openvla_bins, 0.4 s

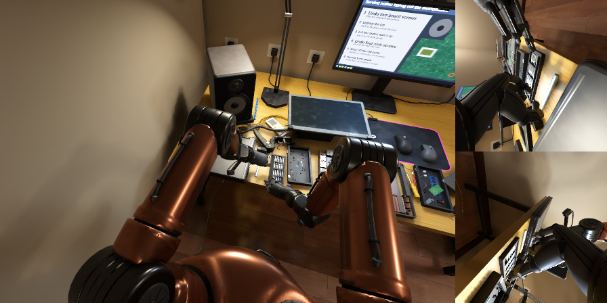R 196 129 883, 18 -31 93, -98 -18 13, 56, tips 13 -7 104, 13 86 105, 5 36 62, -8 33 56. L 135 48 952, 14 11 98, -96 -23 16, 10, tips 14 -23 90, 14 -56 92, 5 -36 63, -9 -34 56. Camera 835, 0 -58 -81

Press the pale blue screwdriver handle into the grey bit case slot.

129 129 144 128 129 129 175 128 128 128 128 128 128 128 128 128 128 128 128 132 135 140 128 128 128 33 128 128 128 128 128 128 128 128 128 128 128 128
